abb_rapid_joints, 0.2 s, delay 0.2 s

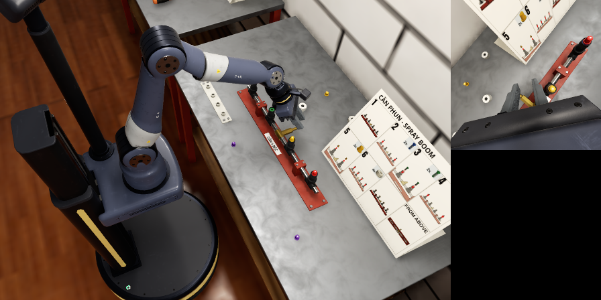R joints 5 26 90 -28 39 -130, 579 -108 149, 44 -33 -84, -60 -80 0, 28. Torso joints 473. Base. Camera 57 -695 1130, 22 50 -84, 92 -40 0
MoveAbsJ [4.8,25.9,89.7,-27.7,38.7,-129.6], vmax, fine, tool0;
g_MoveTo 27.7;
Set_torso [472.7];
Set_base [0.0,0.0,0.0];

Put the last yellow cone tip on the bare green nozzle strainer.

MoveAbsJ [-1.8,36.5,76.6,-27.0,40.2,-131.8], vmax, fine, tool0;
Set_base [0.1,-0.2,0.0];
